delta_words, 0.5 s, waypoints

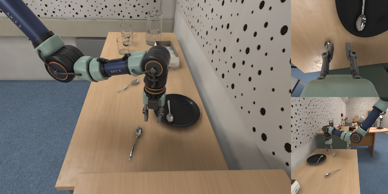R 38 473 408, 1 100 0, 99 -1 -14, 35. Base. Camera 1274, 2 67 74, 100 -2 0

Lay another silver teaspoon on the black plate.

R left 66 down 15 near 72 cw 4 tipleft 1
